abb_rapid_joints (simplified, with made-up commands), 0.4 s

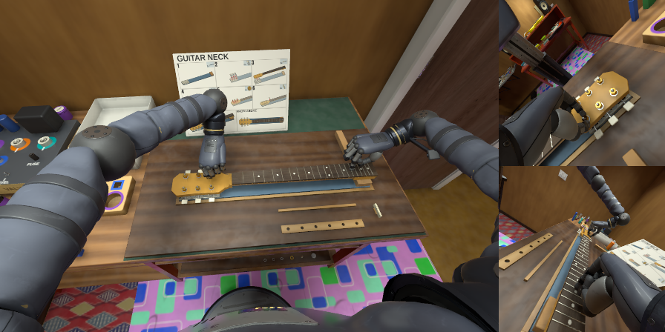R joints 43 61 -54 59 132 -86 -101, 469 -396 931, -7 34 -94, 9 94 33, 0, tips 21 44 80, 19 40 121, 6 43 75, -10 40 66, -22 39 60. L joints 76 -2 -101 40 106 -106 -153, 522 48 923, 0 -1 -100, 96 -26 1, 1, tips 16 -36 124, 16 -58 125, 7 -45 63, -10 -42 56, -22 -42 51. Torso joints 789. Base. Head -9 54. Camera 121 -11 1492, 58 -9 -81, -16 -99 0
T_ROB_R: MoveAbsJ [42.9,61.2,-54.2,59.0,131.5,-86.4,-101.3], v10, fine, tool0;
T_ROB_R: g_MoveTo 0.0;
T_ROB_R: Set_thumb [21.0,44.2,80.2];
T_ROB_R: Set_index [18.6,40.5,121.0];
T_ROB_R: Set_middle [5.8,43.2,74.5];
T_ROB_R: Set_ring [-10.0,40.2,66.0];
T_ROB_R: Set_little [-22.0,38.8,60.1];
T_ROB_L: MoveAbsJ [76.3,-1.6,-100.8,40.0,106.2,-105.5,-152.7], v10, fine, tool0;
T_ROB_L: g_MoveTo 0.9;
T_ROB_L: Set_thumb [15.7,-35.5,123.7];
T_ROB_L: Set_index [16.1,-58.0,124.7];
T_ROB_L: Set_middle [6.7,-44.8,63.2];
T_ROB_L: Set_ring [-10.5,-42.3,55.9];
T_ROB_L: Set_little [-22.0,-41.9,50.5];
Set_torso [788.9];
Set_base [0.0,0.0,0.0];
Set_head [-9.0,54.0];

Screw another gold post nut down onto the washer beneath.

T_ROB_R: MoveAbsJ [42.8,60.8,-54.3,58.3,131.4,-86.5,-101.7], v10, fine, tool0;
T_ROB_R: g_MoveTo 0.2;
T_ROB_R: Set_thumb [21.0,44.3,80.3];
T_ROB_R: Set_index [18.6,40.0,121.1];
T_ROB_R: Set_middle [5.8,43.1,74.6];
T_ROB_R: Set_ring [-10.0,40.2,65.9];
T_ROB_R: Set_little [-22.5,38.3,60.5];
T_ROB_L: MoveAbsJ [77.1,-3.8,-103.5,42.7,99.4,-107.9,-165.9], v30, fine, tool0;
T_ROB_L: g_MoveTo 0.0;
T_ROB_L: Set_thumb [15.5,-35.3,123.7];
T_ROB_L: Set_middle [6.6,-44.8,63.1];
T_ROB_L: Set_ring [-10.7,-42.5,55.7];
T_ROB_L: Set_little [-21.4,-41.5,51.3];
